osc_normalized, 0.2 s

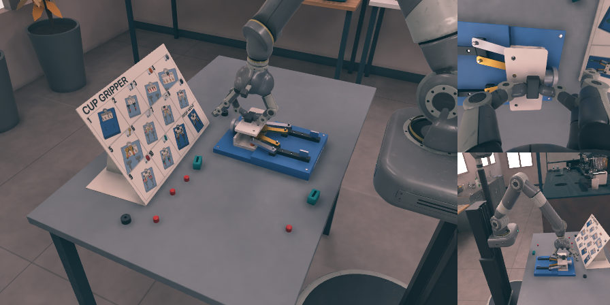R 552 -138 90, 9 -1 -100, 100 -1 9, 19, tips 0 -23 157, 30 103 174, 0 19 159, -30 94 176. Base. Camera 183 821 750, 33 -72 -61, -91 -42 0

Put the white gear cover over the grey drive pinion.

[0.008, -0.003, -0.011, 0.007, 0.019, -0.015, 0.95, 0.000, 0.000, 0.000, 0.000, 0.000, 0.000, 0.000, 0.000, 0.000, 0.000, 0.000, 0.000, 0.000, 0.000, 0.000]
